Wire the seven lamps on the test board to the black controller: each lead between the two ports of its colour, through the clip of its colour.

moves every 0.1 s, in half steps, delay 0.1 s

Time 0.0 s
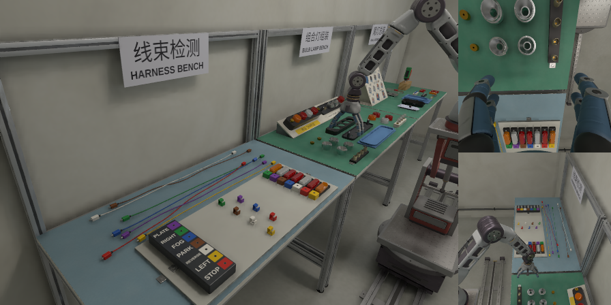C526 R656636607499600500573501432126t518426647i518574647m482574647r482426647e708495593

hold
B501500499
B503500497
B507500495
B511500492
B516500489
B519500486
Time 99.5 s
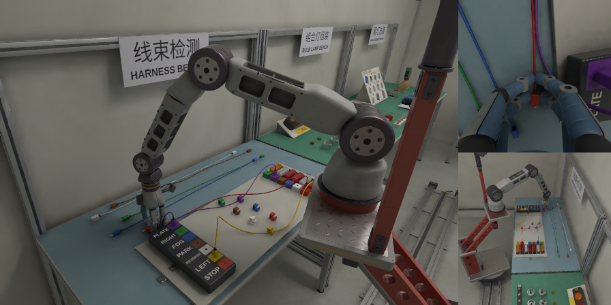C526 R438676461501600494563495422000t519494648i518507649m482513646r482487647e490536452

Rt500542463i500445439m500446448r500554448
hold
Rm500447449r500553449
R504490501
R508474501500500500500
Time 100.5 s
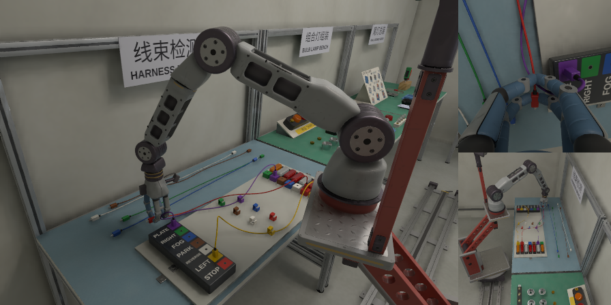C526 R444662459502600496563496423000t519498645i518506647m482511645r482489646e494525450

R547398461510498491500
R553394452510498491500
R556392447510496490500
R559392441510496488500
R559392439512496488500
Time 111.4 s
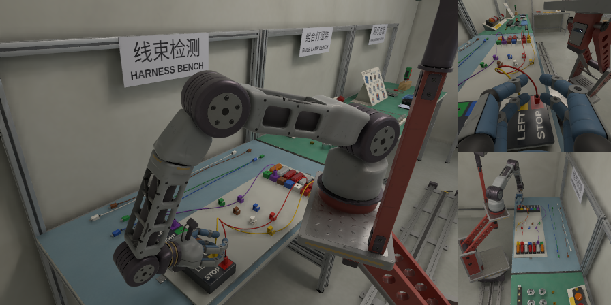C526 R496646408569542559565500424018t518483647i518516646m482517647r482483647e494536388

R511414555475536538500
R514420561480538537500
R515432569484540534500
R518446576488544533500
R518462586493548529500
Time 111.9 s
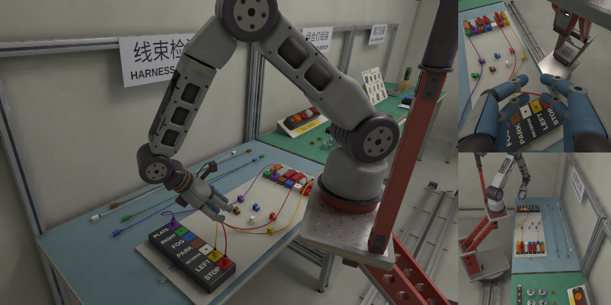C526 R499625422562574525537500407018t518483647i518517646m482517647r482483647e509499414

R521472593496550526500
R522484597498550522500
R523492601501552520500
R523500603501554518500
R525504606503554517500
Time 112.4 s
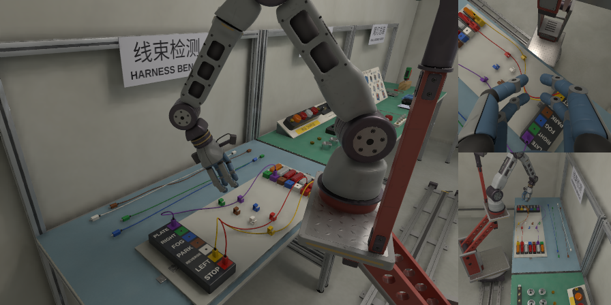C526 R504619445548588497493500400018t518483647i518517646m482517647r482483647e524485438

R527506606506554515500
R527506604508554514500
R525506606508554514500
R523506603510554512500
R525506606512554512500
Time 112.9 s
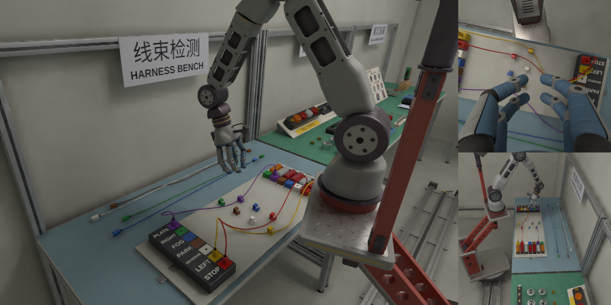C526 R510621472529594481447499416018t518483647i518517646m482517647r482483647e535483458

R525506604512554510500
R525508604512554510500
R523508603515554509500
R525508604515554507500
R525508604515554505500
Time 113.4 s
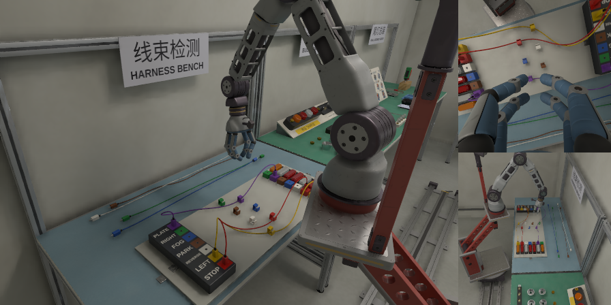C526 R516623499510598481413500451018t518483647i518517646m482517647r482483647e545484472

R525512606516554503500
R524516610516554503500
R525524616516554501500
R528530620516556499500
R528540622514554498500
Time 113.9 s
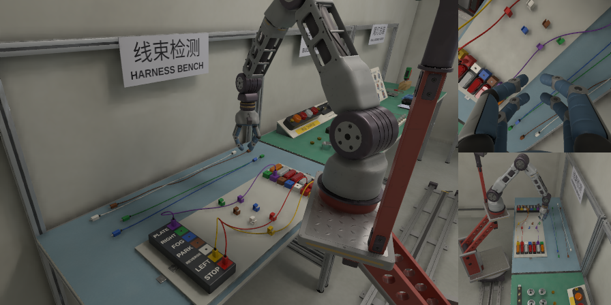C526 R522626528500600491400500498018t518483647i518517646m482517647r482483647e552489485

R527546626512552498500
R527556626509548497500
R526562622507544497500
R526570620507540497500
R525572618505538497500
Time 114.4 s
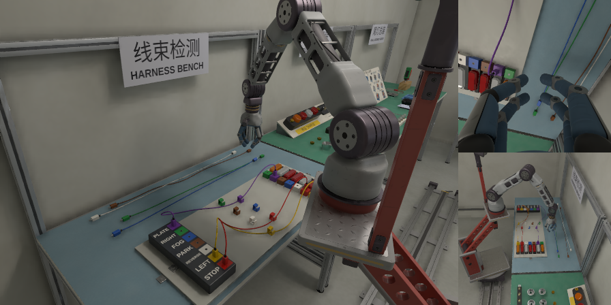C526 R529639560500600500409500542018t518483647i518517646m482517647r482483647e554505504

R524572612504534499500
R519568601504530499500
R516562576502524498500
R509556552502516498500
R507550530502510500500
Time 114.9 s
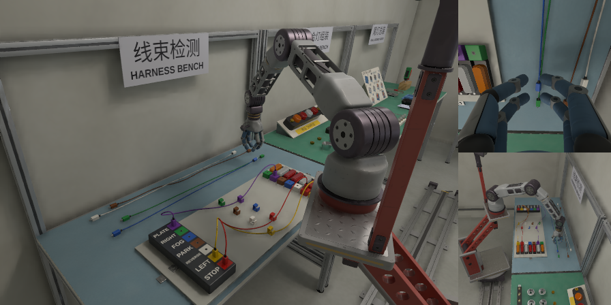C526 R535656587502600502425501567018t518483647i518517646m482517647r482483647e556530520

R503546519502506500500
R501540508
R499534504
R500520500
hold
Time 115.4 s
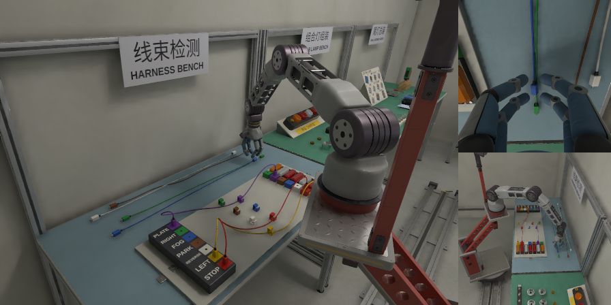C526 R536667592503600502429500571018t518483647i518517646m482517647r482483647e556542524

R500500500
hold
R500502500t500499500i500502500m500502500r500498500
R502512500500498500500
R504524501t500499500
R504530501500498500500
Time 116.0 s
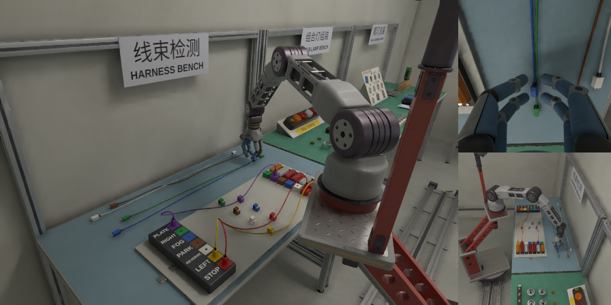C526 R536669592503600502429500570020t518482647i518518646m482518647r482482647e556543525

R502528500500498500500
R502526500
R500520502
R500512500
hold
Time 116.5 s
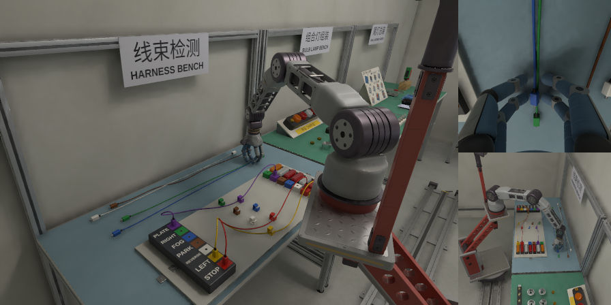C526 R537676592503600502428500569021t518482647i518519646m482519647r482481647e556549526

hold
Rt500502500i500499501m500498500r500503500
Rt500505500i500496501m500495500r500506500
Ri500496500m500495500
Rt500502500i500497500m500498500r500502500
Rt500516493i500475489m500476489r500524488
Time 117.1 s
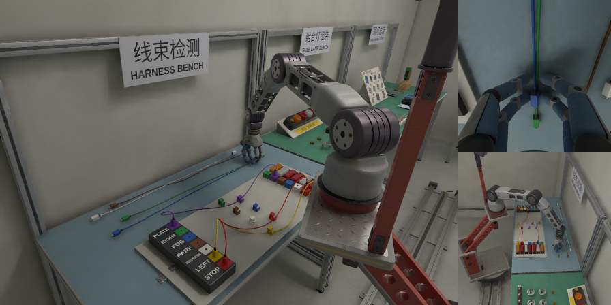C526 R537676592502600502428500569015t518486647i518517647m482516647r482486647e556549526

Rt500529483i500459474m500459473r500541472
Rt500528483i500462473m500458471r500541471
Rt500518490i500474484m500465480r500533481
Rt500511495i500484492m500473487r500524488
Rt500505498i500493497m500482493r500516494
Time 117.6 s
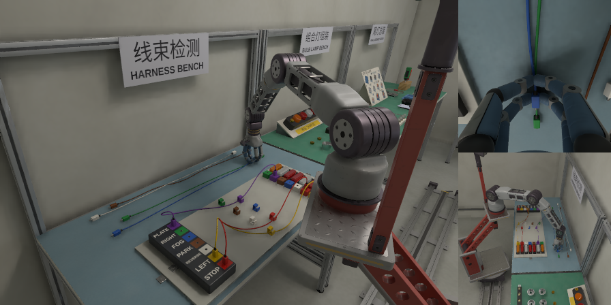C526 R537677592503600502428500569000t518494643i518504642m482513646r482490645e556549526

Rt500499501i500501501m500491497r500507498
R502492500t500499501i500503502m500493498r500506499
R502484498t500499501i500503502m500494498r500505499
R507484493i500503501r500505499
R513492486t500495501i500506502m500498499r500499500
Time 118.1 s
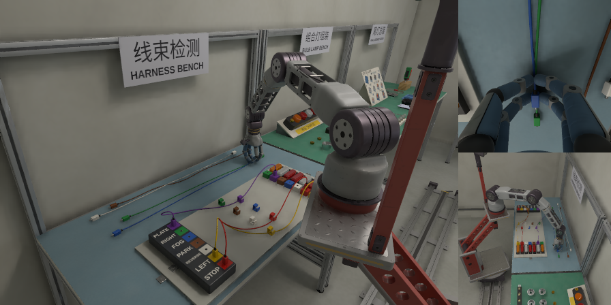C526 R537675592503600502428500569000t518492645i518507645m482514647r482488647e556547526

R517500485
R512504492
R505504497m500497499
hold
R500500500r500502499
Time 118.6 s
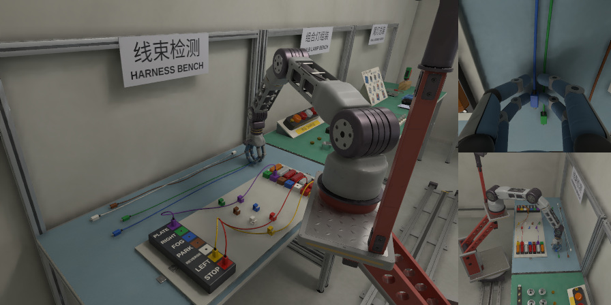C526 R540675589502600502428500569010t518487646i518513646m482514647r482486647e558544525

hold
R502502498m500497499
R505504497r500503499
R505504497
R503510496m500496499
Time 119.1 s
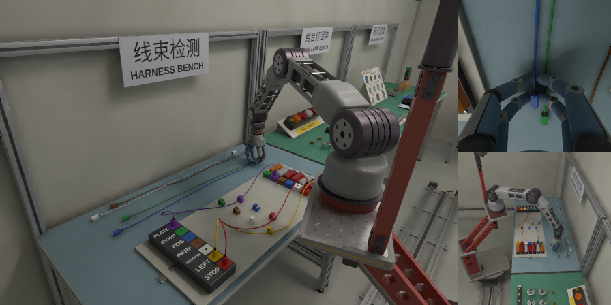C526 R540675589503600502428500569010t518487646i518513646m482514647r482486647e558544525

R502514498
R500514500r500504499
R500508500
Rr500503499
Rt500509497i500488495m500485494r500515494
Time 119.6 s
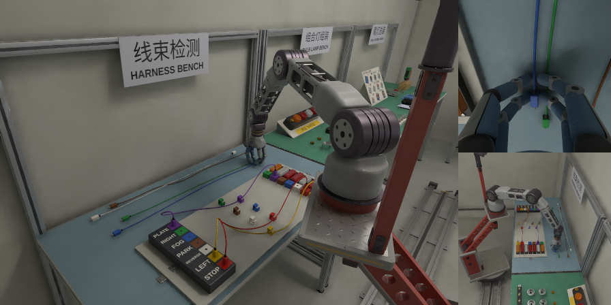C526 R540677589502600502428500569010t518487646i518512646m482513647r482486647e558546526

Rt500524487i500467480m500465479r500535479
Rt500535475i500453460m500450458r500550458
Rt500537470i500452453m500446448r500553449
Rt500535472i500455456
Ri500456457m500446449r500552451
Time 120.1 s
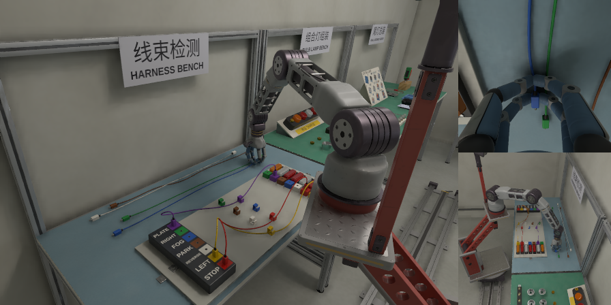C526 R540677589502600503428500569000t518494643i518503642m482512645r482490645e558546526

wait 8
Rt501533474i500457459m500447452r500550454
R502502498t501523485i500468477m500458471r500539472
R502500498t501504498i500494497m500484493r500514494
Rt501492503i500511504m500502501r500496501
Rt501490504i500513505m500504501r500495502
R500502500t500501500i500498500m500491497r500509497
R500506500t500522489i500468481m500466480r500535480
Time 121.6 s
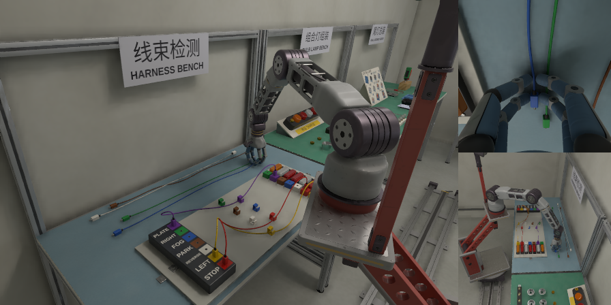C526 R541677589502600503428500569007t519488646i518511645m482514646r482485646e558546526

R500508500t500536474i500451458m500450458r500551458
R500508500t500537470i500452452m500447450r500553450
hold
Ri500455455
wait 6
R500504498t500532476i500458461m500450458r500549458
R500502498t500518489i500475483m500466480r500532480
Rt500498500i500502500m500494498r500505498
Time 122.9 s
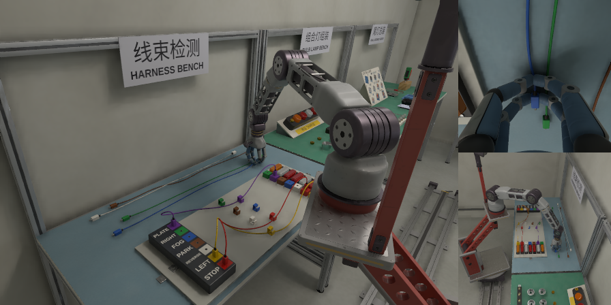C526 R541677589502600503428500569000t519494644i518503643m482512645r482489645e558546526

Rt500490503i500513504m500505502r500494502
Rt500489503i500516504m500506501r500494501
Rt500490503i500516504m500506501r500494501
Rt500491502m500505501r500495501
R500502500t499492502r500498500
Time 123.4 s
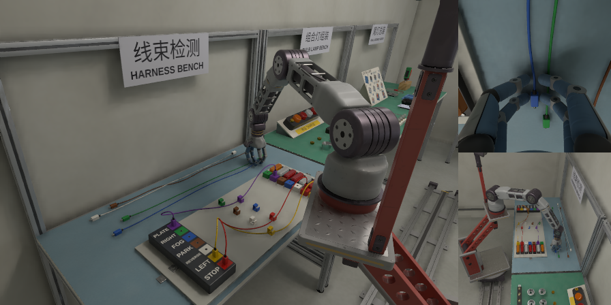C526 R541677589502600502428500569014t519485646i518515645m482517646r482483646e558546526

R500492500t499493502i500508502r500501500
R498480500t500504499i500496499m500494498r500508497
R498470500t500516494i500479492m500480492r500520492
R500468500t500526488i500465482m500468483r500531483
R500476502t500497501i500504502m500505502r500494503
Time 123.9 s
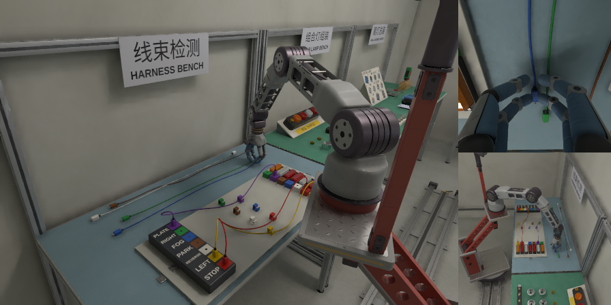C526 R540673589503600502428500569002t518490643i518508643m482508643r482493642e558543525

hold
R500500500t500491504
hold
R498500500t500497501i500504501m500504501r500496501
R489504506r500497500
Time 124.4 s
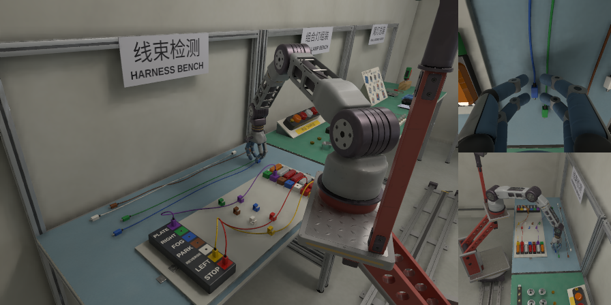C526 R541670589503600502428500569018t518483646i518517647m482517646r482484647e558540525

R480508513500502500500i500502500
R482518511
R489524506
R498526502
R500524500
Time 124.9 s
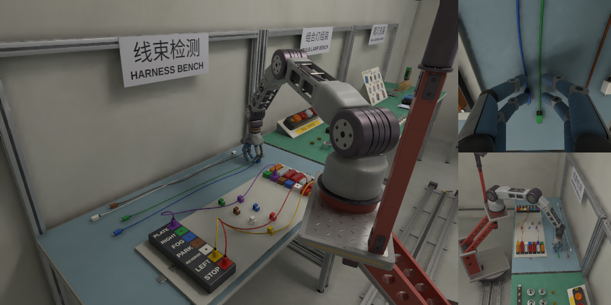C526 R537674591503600502428500570022t518481647i518519647m482519647r482481646e557545525

R500526500t500504500i500496500m500496500r500503501
Rt500506500i500495500m500495500
Ri500495500m500495500r500506503
Rt500506498i500492497m500491497r500505501
Rt500518491i500473486m500473486r500524492
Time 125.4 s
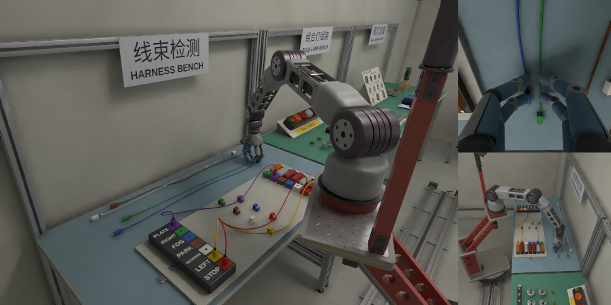C526 R537674591504600502429501570012t518487647i518514647m482514647r482483644e556546525

Rt500529482i500460473m500460473r500536480
Rt500525484i500466476r500530482
Rt500518490i500476485m500475485r500519491
Rt500492503i500511505m500510505r500491508
Rr500490507
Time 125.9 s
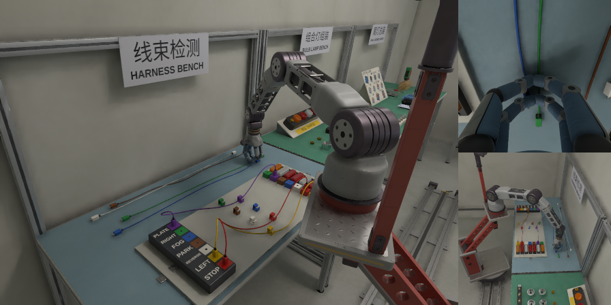C526 R537676591503600503428500570000t518494643i518504642m482505643r482495639e556547526

Rt500492502i500511504m500509503r500489507
Rt500496501i500506502r500487507
R503506494r500485508
R503498494t501499501m500501500r500484509
R505496493t501500501i500499500m500499500r500483509
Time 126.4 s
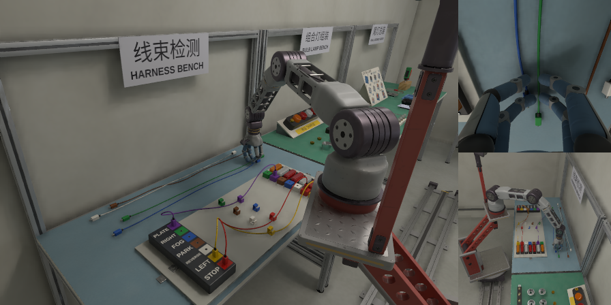C526 R537675591503600503428500570012t518486646i518514647m482514647r482494642e556547525

R510498488r500483508
R515502484t500501500
R517510485i500499500m500499500
R513518486
R508526489
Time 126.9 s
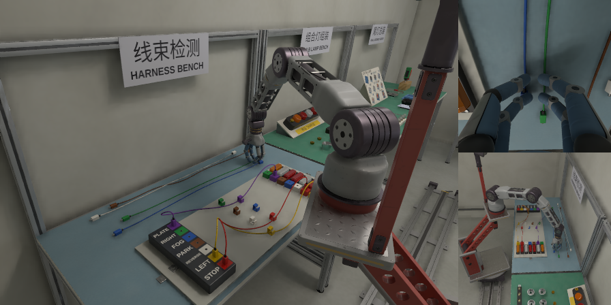C526 R539674589503600503428500570011t519486647i518513647m482513647r482490647e557544525

R505528493t500501500r500484504
Rr500482505
R505522493t500503500i500497500m500497500r500496504
Rt500505500i500495500m500495500r500499503
R503514494i500495500m500495500r500503501
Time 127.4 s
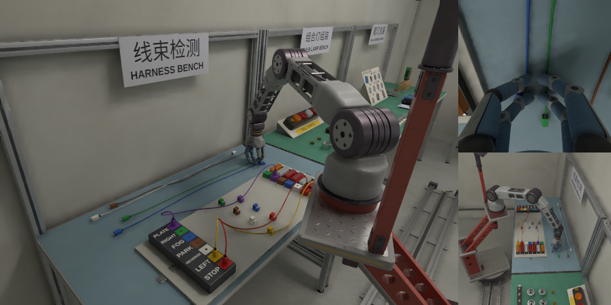C526 R540676589503600503428500569007t519489646i518512647m482512647r482490647e557545525

Rt500498501i500495500m500495500r500507499
Ri500495500m500495500r500506500
Ri500495500m500494500r500506500
Rt500498501i500495500m500493499r500505499
Ri500495500m500492499
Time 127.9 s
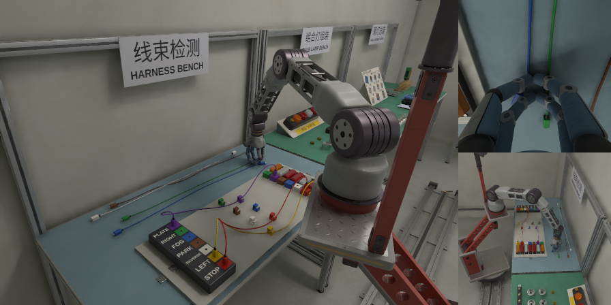C526 R540676588502600502428501570000t518490646i518505647m482508648r482495649e558545526

Rt500510496i500484491m500480490r500521489
Rt500525486i500464473m500461471r500541470
Rt500538473i500452450m500448447r500554445
Rt500540469i500451444m500447440r500555437
Rt500539469
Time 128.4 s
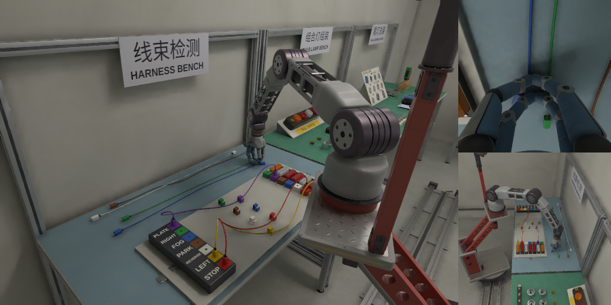C526 R540676588503600502428501570000t518492645i518500645m482505647r482497648e558545526

Rm500447441
Rm500447442
hold
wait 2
R498506502t500537471i500453447m500448444r500553441
Rt500526484i500465470m500460467r500541465
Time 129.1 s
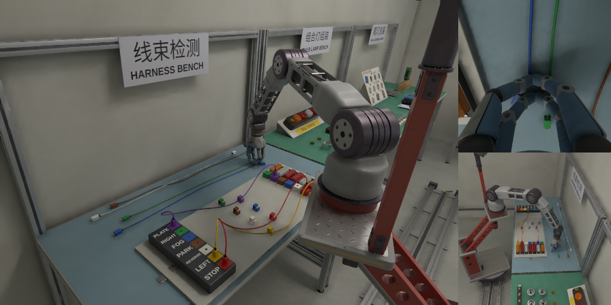C526 R540677588503600502428501569000t518492644i518500645m482505647r482497647e558545526

R498504502t500505498i500495494m500490492r500509491
Rt500492503i500515501m500511500r500488499
Rt501490502i500515501m500511500r500487499
Rt501489503r500489501
Rt501490503m500506501r500491502
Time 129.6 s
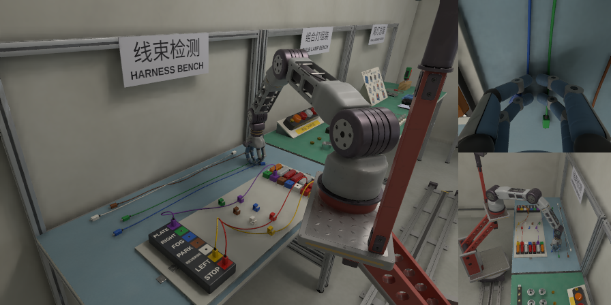C526 R540676589502600502428500570009t518488645i518513646m482513646r482488645e558545526

R503504496t500490503
R503494494t500490503r500495501
R503482496t500490503r500496501
R500470498t500493502r500499500
R500466500t500503500r500502500
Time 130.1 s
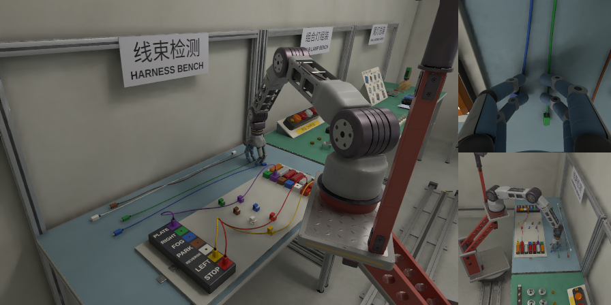C526 R540674588503600502428500570023t519477648i518516646m482517647r482481647e558543525

R500476500t500506499
hold
hold
hold
R503500496500510500500
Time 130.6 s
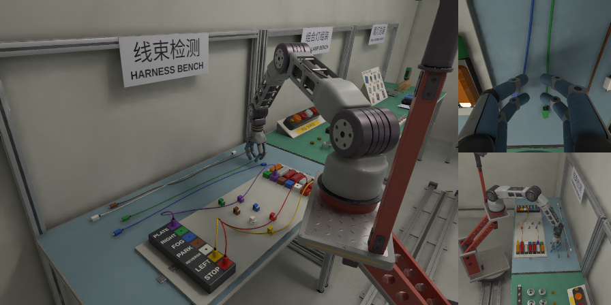C526 R540670588503600502428500570018t519483647i518516646m482517647r482483647e558540524

R507498493500520500500
R512496488500534500500
R517496483500544500500
R519498481500546500500
R517498485500542500500
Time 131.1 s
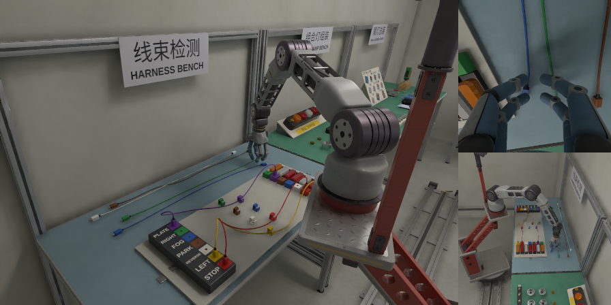C526 R543669585503600502449500586018t519483647i518516646m482517647r482483647e559537524

R512498488500532500500
R508498491500520500500
R505498495500510498500
hold
R500500500
